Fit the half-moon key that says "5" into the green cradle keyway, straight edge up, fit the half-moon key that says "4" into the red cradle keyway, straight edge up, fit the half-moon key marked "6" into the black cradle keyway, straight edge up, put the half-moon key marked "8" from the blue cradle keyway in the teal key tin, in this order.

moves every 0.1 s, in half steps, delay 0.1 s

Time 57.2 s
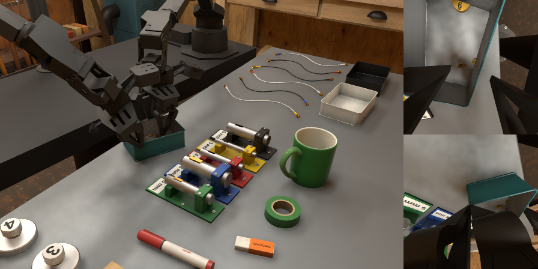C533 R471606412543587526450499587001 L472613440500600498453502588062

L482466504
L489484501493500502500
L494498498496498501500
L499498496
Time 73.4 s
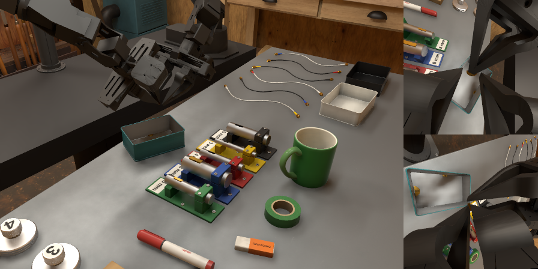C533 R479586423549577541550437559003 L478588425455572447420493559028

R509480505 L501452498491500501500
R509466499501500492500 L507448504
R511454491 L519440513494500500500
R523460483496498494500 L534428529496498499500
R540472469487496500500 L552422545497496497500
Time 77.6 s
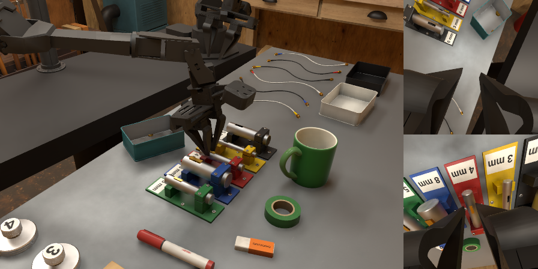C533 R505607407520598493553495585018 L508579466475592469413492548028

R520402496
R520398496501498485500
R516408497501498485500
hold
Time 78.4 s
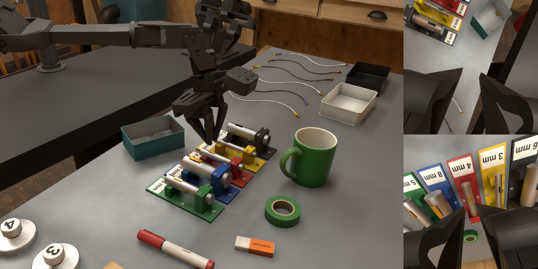C533 R506600407521597493552494585018 L508579466475592468413493548025

R443430525512518496500 L444512447490532499500
R415430532515524501503 L421526428487542500496
R393438539516526503500 L406532417485548499500
R380450541516528508504 L403536412483548500500
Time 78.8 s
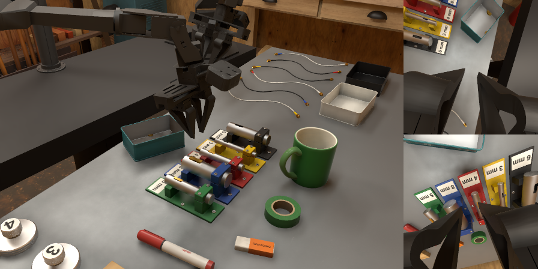C533 R494596410516599497563492577026 L498585458469591471424495565021

R372460540516530508500 L403538414481548500500
R371468538516532510500 L407538419480546502500
R374476539514532509500 L418534430480540502500
R383486538512532508500 L434530441483532500500
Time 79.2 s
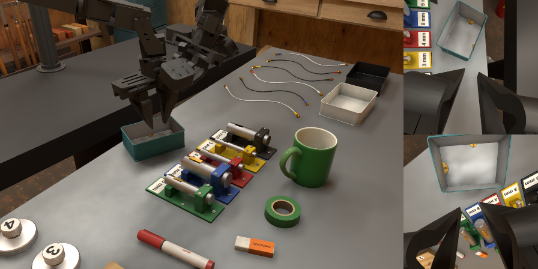C533 R474595415507600503577492563030 L484595447462589474444500583021

R404496534511528506500 L454518455485522501500
R427504528509524505500 L473506467
R456512519507516504500 L484494478491506501500
R475516511503510503500
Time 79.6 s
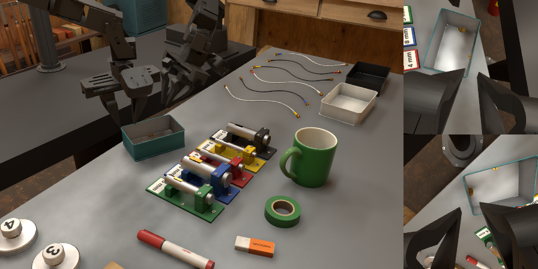C533 R460599419501600506586496551030 L479600443460588475451503587021

R491506508
R498498506
hold
hold
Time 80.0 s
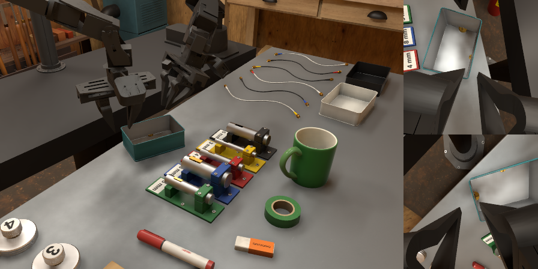C533 R458601419500600507587496549030 L479601442460588475451503587021

R502506501 L490494492494502500500
R504520495503500497500 L489510496496502501500
R504536493 L484524497496502499500
R505542491 L482532498
R503540491 L483522494
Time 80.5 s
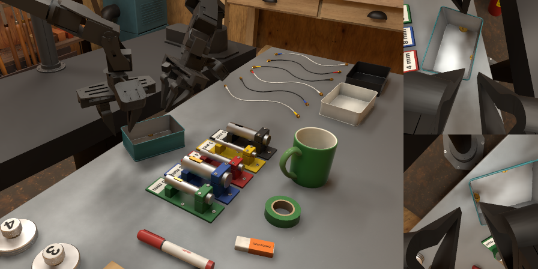C533 R459605419501600508587496550030 L479604442460588474451504587021

R502532494 L485510495
R502520494
L493492496
hold
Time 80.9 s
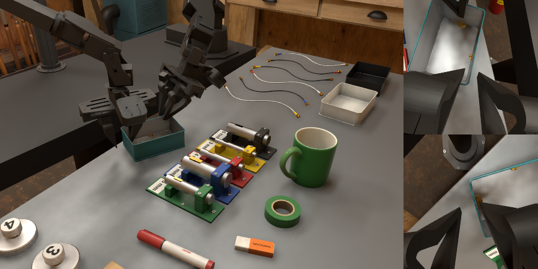C533 R458611419501600508587496549030 L478608442461588474452504587021

L493488496497502501494
hold
R503496497
hold
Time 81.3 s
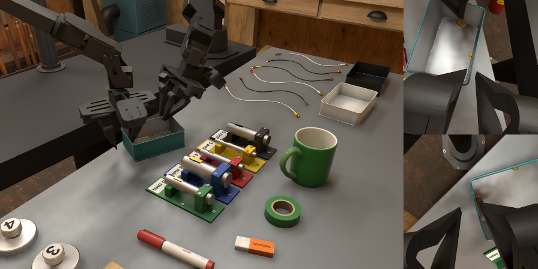C533 R458611419501600508587495549030 L478608442460588475452503587015

L494484494496502501485
hold
hold
hold
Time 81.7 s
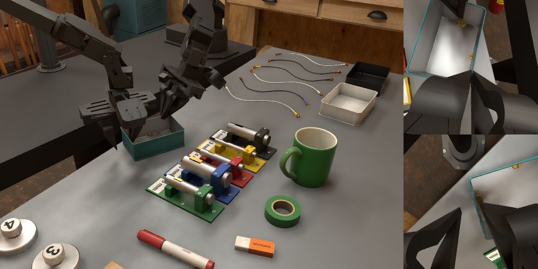C533 R458612419501600508587496549030 L478608442460588475452503588001

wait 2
R502494501499500497500
R501496504
R498500506
R497504508499498497500
R499510508
R500512506
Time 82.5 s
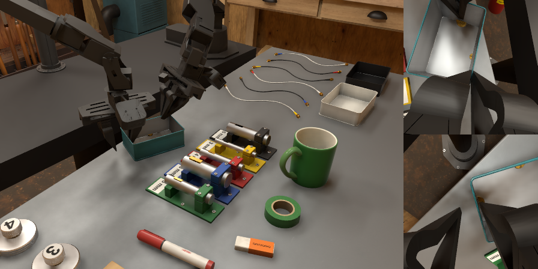C533 R458613419501600507587496550030 L478608442460588475452503588001

R502512505499500497500
R506508506
R514504509
R524500510499500497500
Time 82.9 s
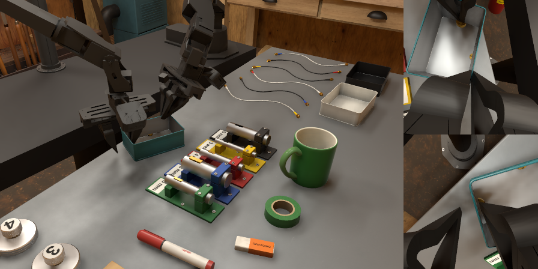C533 R458614419502600507587495550029 L478608442460588475452503588001

R530498512
R528498512
hold
hold
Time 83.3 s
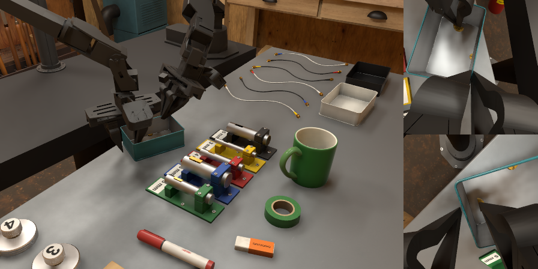C533 R462614420502600506587495550029 L478608442460588475452503588001

hold
hold
R512476502502500494500 L494484494496502501517
R515452499503500491500 L496482494
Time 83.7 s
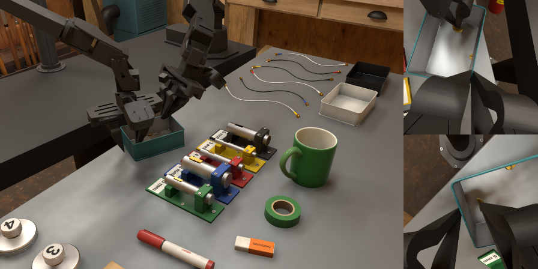C533 R462614420502600506587495550030 L478608442460588475452503588018

R515428499 L500468494493502502500
R515406499502496488500 L507450492491500501500
R514402503502482482500 L517432500487502500500
R511414506500462477500 L529414508482508498500
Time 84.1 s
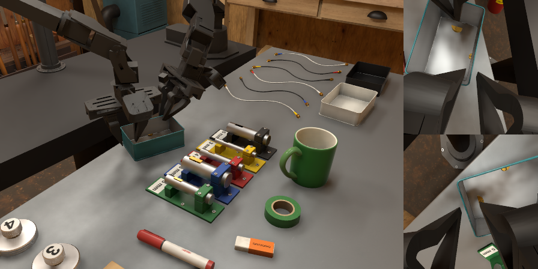C533 R462606420504600507584493554030 L478606443460588475453504588018

R516428510496438473500 L548402521467522493500
R519444513493416477500 L565398533454538486500
R516466516491402484500 L577396546441554480500
R515480518488396492500 L583396554435562473500
